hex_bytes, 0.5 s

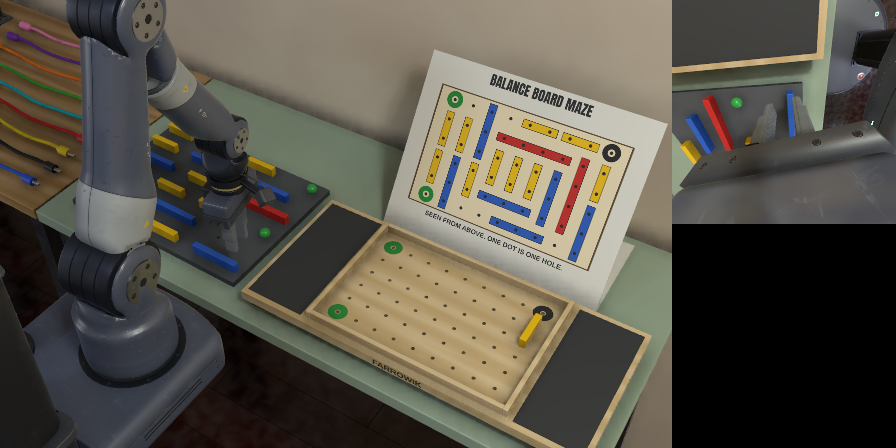R -196 1043 1088, 1 100 -2, -37 -1 -93, 26. Base. Camera 1130, -1 68 73, 100 2 0

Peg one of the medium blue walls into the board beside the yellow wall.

5C480F9478097F5AB4C39800800800
